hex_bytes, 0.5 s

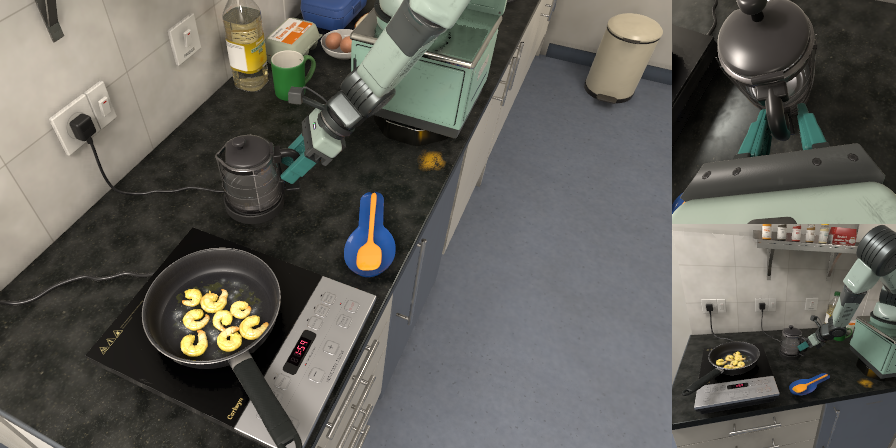R -97 719 781, -66 74 -8, -12 0 99, 38. Camera 1713, -1 75 66, 100 1 0

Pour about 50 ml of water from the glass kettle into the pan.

80580484B800800801FF6
